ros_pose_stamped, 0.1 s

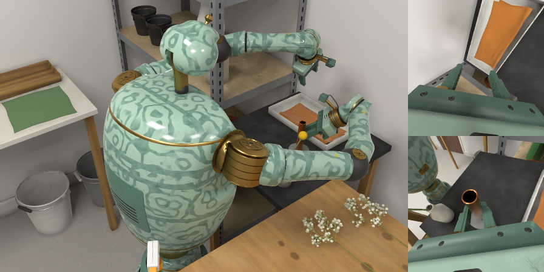R 508 -119 118, -41 65 -63, 85 53 0, 23. L 677 -6 237, 49 18 -85, -87 4 -49, 60. Base. Camera -547 -778 1044, 53 59 -61, 73 -68 -2
right_pose: {position: {x: 0.5082, y: -0.1189, z: 0.1178}, orientation: {x: -0.436, y: -0.791, z: -0.207, w: 0.376}}
right_gripper: {position: 0.0231}
left_pose: {position: {x: 0.6768, y: -0.0057, z: 0.2372}, orientation: {x: -0.683, y: 0.679, z: -0.111, w: 0.246}}
left_gripper: {position: 0.0595}
base: {forward: 0.0000, left: 0.0000, turn_left: 0.000}

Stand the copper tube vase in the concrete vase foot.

right_pose: {position: {x: 0.5084, y: -0.1200, z: 0.1113}, orientation: {x: -0.439, y: -0.791, z: -0.209, w: 0.372}}
right_gripper: {position: 0.0003}
left_pose: {position: {x: 0.6772, y: -0.0060, z: 0.2369}, orientation: {x: -0.683, y: 0.679, z: -0.111, w: 0.246}}
